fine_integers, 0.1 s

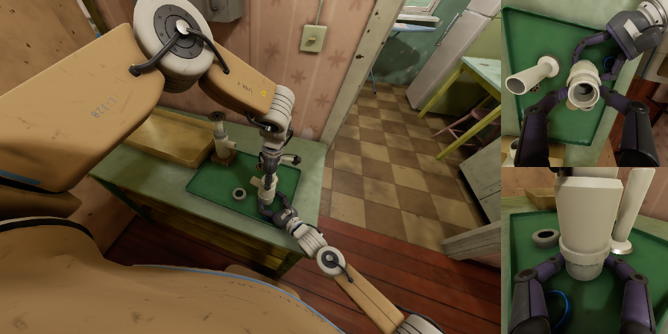R 428 87 25, 58 77 -26, 80 -60 0, 54, tips 0 -35 145, 0 35 146. L 432 93 136, 0 0 -100, -98 -21 0, 41, tips 0 28 146, 0 -30 147. Base. Head 21 50. Camera 90 27 626, 60 23 -77, 36 -93 0
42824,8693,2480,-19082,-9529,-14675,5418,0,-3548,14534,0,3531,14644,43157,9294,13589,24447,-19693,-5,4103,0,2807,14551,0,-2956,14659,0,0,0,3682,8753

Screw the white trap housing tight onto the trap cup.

42886,8747,2460,-19080,-9517,-14655,3919,0,182,13158,0,-1662,12149,43082,9291,13639,24376,-19685,-2,4623,0,3204,14547,0,-3317,14650,0,-17,-1,3680,8753
